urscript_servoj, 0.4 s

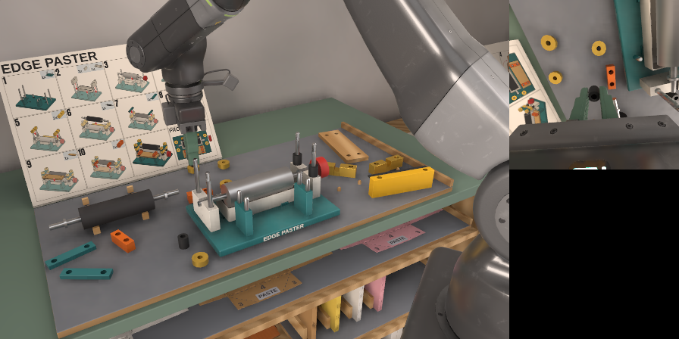R joints 9 53 68 0 59 124, 639 -160 913, 0 0 -100, -73 68 0, 17. Torso joints 486. Base. Camera 122 483 1319, 44 -76 -48, -87 -49 -4
servoj([0.1611, 0.9200, 1.1939, -0.0010, 1.0241, 2.1643])
rq_move(217)
set_torso([0.486])
set_base([0.000, 0.000, 0.0000])

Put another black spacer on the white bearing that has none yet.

servoj([0.0750, 0.7068, 1.3487, -0.0003, 1.0869, 2.2497])
rq_move(255)
set_base([0.000, 0.000, -0.0001])
